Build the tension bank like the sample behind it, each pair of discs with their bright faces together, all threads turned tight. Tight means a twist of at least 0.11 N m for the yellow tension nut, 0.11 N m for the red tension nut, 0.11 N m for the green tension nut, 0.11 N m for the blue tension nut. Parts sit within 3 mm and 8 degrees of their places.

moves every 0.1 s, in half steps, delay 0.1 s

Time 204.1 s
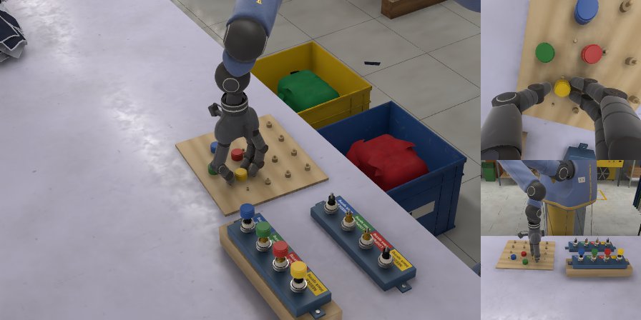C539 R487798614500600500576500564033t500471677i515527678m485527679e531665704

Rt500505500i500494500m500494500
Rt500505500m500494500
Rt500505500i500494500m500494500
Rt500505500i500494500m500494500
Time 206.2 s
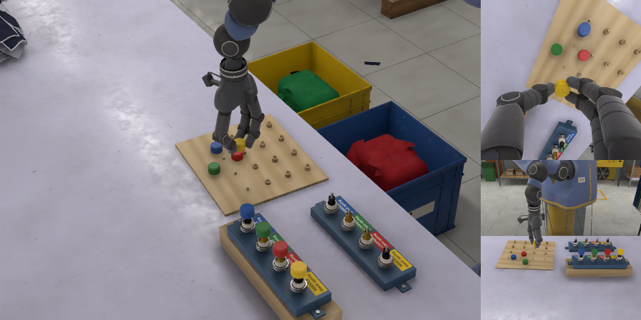C539 R488765610500600500554500584018t500479676i515519678m485518678e543644701

R539444394500428500500
R551480378500420500500
R560492373498416500500
R571496377498412500500e508476400
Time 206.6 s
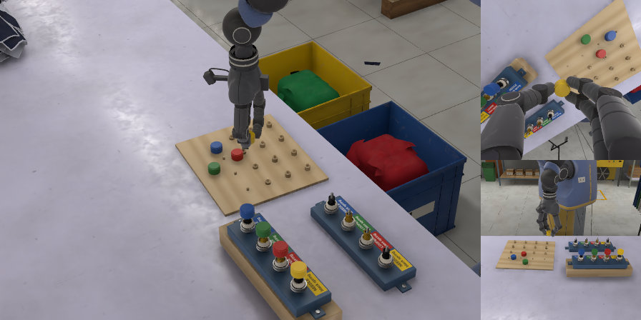C539 R498758585500600501501499600017t500479676i515519678m485518678e547633680

R582494382498410500500e499492410
R592496388496410499500e488510428
R598498395496410499500e479524439
R606498405496410499500e479528443
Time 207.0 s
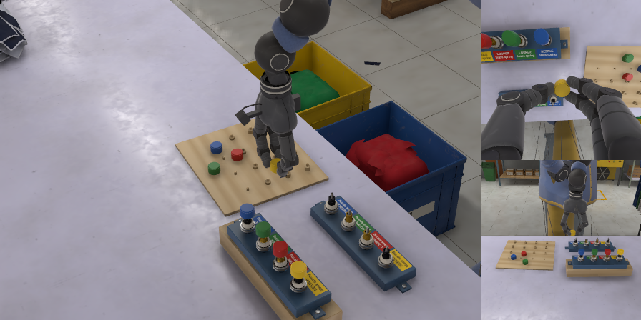C539 R517758561499600501439499580017t500479676i515519678m485518678e547632663

R613496412498412500500e481528443
R620494420498416500500e483526444
R627496427498418498500e487524442
R631500436498420498500e498516440
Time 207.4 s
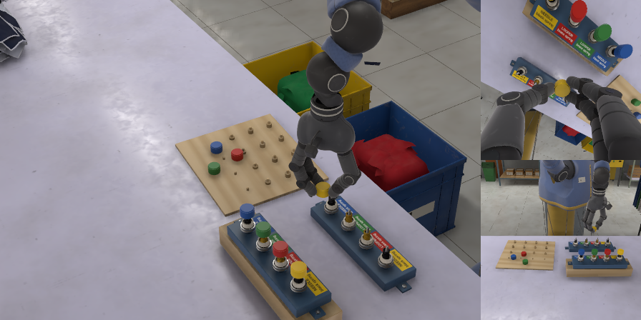C539 R538758546499600501407499536017t500479676i515519678m485518678e545635650

R627510448498426498500e510502439
R597538462498440498500e494522446
R562566478498454498500e470550455
R526572493498474498500e465556473
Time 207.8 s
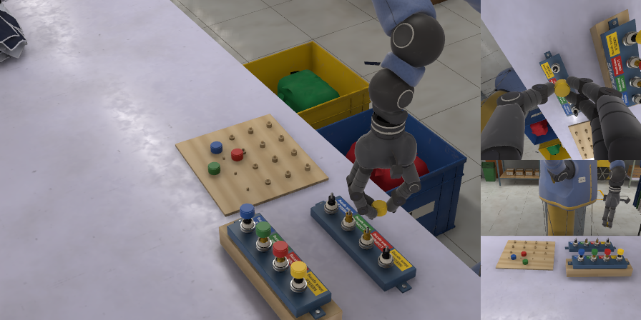C539 R561763535499600501401499487017t500479676i515519678m485518678e545639638

R508556500
R504536503
R504520503
R504508503
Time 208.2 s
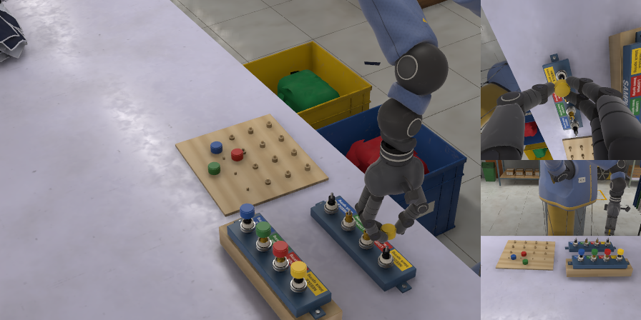C539 R563775535500600500402500480017t500479676i515519678m485518678e543643635

hold
R502498500
hold
hold
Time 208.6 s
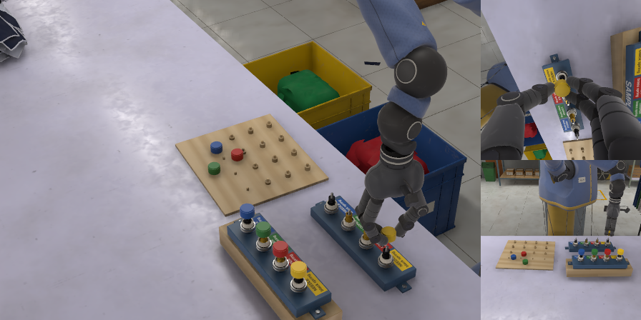C539 R563776535500600500402500480017t500479676i515519678m485518678e542644635

hold
R506504501
R508510500
R506512499
R504508499
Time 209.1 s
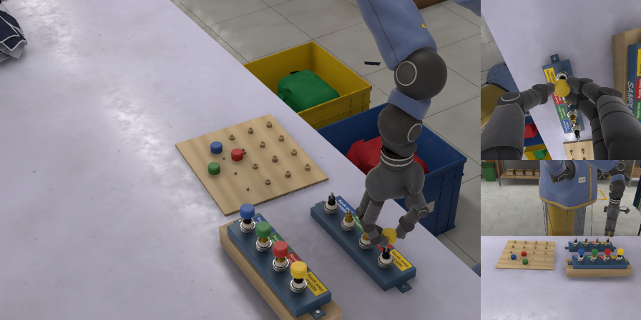C539 R564778535500600500402500480017t500479676i515519678m485518678e542645634

hold
R504500503
hold
hold
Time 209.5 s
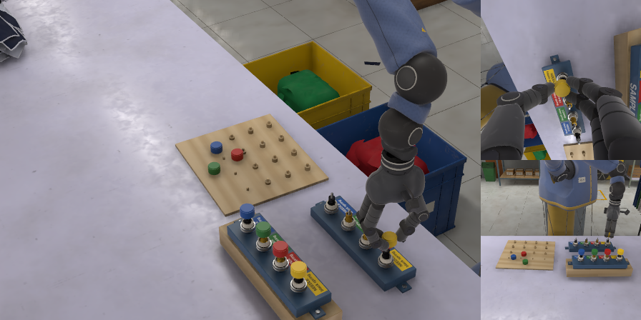C539 R564779535500600500402500480017t500479676i515519678m485518678e542645633

R502496500
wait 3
R500500502
R498504502
R500508502
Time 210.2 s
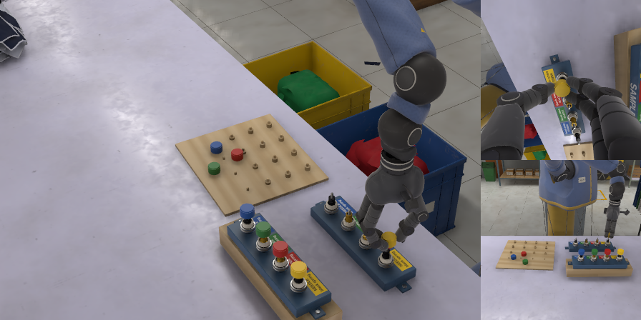C539 R563780534500600500402500480017t500479676i515519678m485518678e542645633

R502510500
R504510501500494500500
R504510503500486500500
R502506502500482502500
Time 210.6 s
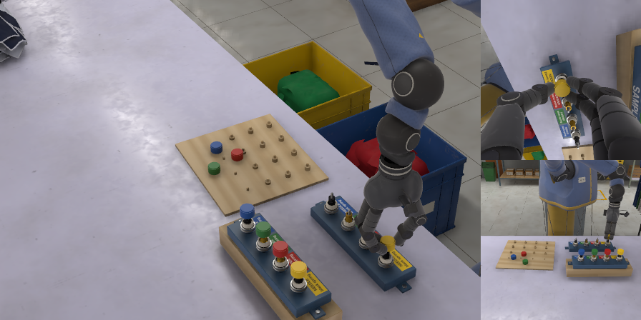C539 R563782535500600500403500475017t500479676i515519678m485518678e542646632

R502502500498484502500
hold
hold
hold
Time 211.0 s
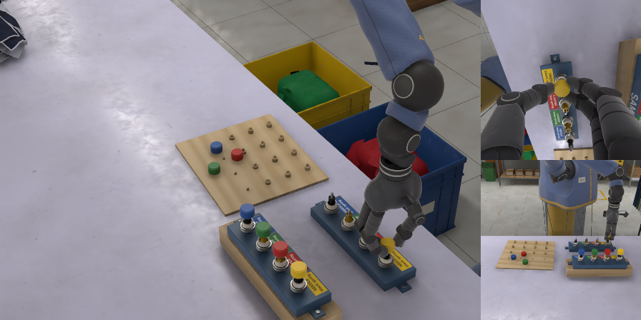C539 R563783535500600500405500469017t500478676i515518678m485518678e542646632

R502498500
R502500500
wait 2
R504500501500532498500e486520499
R504498499500566498500e477534502
R502498498500588500500e471544502
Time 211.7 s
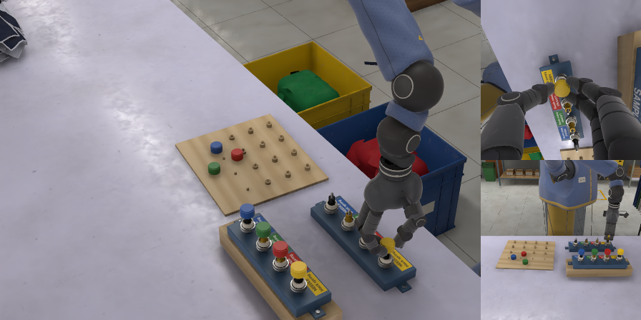C539 R563783534500600500400500490017t500478676i515518678m485518678e540648633

R502498498502596500500
R502498498500600498500e479534502
R502498498500600500500
R502498498500600500500e484530501
